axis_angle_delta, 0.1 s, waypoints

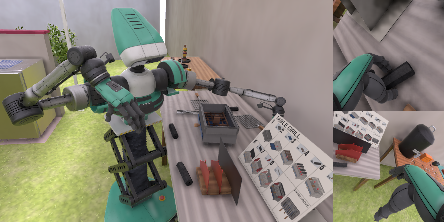R 433 -247 385, 1 0 -100, 82 58 1, 96, tips 15 -12 123, 21 106 124, 4 106 125, -13 107 122, -28 104 102. L 476 623 23, -16 17 -97, -68 70 24, 51, tips 15 -14 124, 24 -80 125, 6 -80 125, -10 -40 66, -21 -39 60. Base. Camera 958 -466 709, -73 52 -45, 57 82 2

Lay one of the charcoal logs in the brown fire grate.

right position: 0.0 0.0 0.0; rotation: -0.36 0.47 -0.81 0.4
left position: 0.0 0.0 -0.2; rotation: 0.05 -0.21 0.98 0.5; gripper: 5.1; thumb: 0.0 -0.1 0.0; index: 0.0 0.0 0.0; middle: 0.0 -0.1 0.0; ring: 0.0 0.0 0.1; little: 0.0 0.0 0.0
base: 0.0 0.0 0.0
